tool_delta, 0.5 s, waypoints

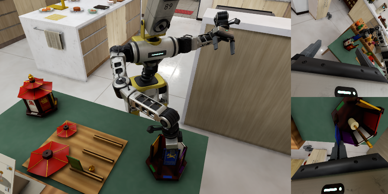R 143 725 514, 18 98 0, 2 0 100, 3. L 447 457 984, -2 59 -81, -92 -32 -21, 110. Base. Camera 953, 2 63 77, 100 -3 0

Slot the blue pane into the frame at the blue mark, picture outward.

R512500568500500500497 B500500500
